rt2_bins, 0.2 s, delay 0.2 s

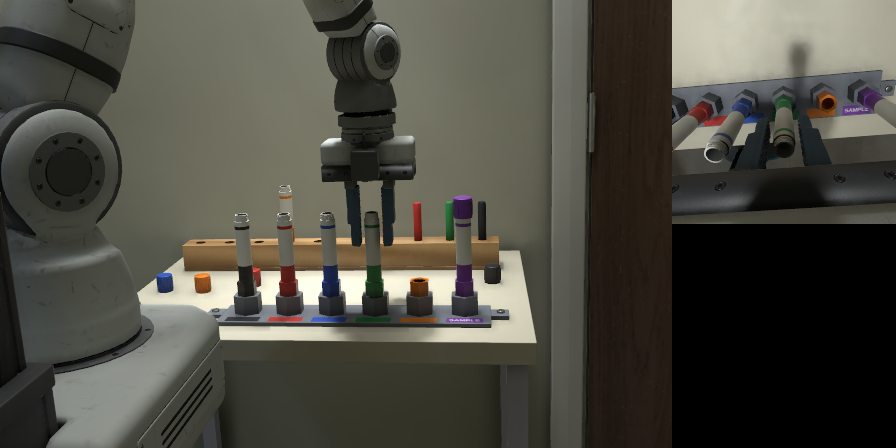R 392 -247 107, 0 0 -100, -1 -100 0, 28. Base. Camera -590 -374 353, 96 17 -23, 16 -99 -5

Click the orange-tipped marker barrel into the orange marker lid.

0 130 130 156 128 128 128 180 128 128 128
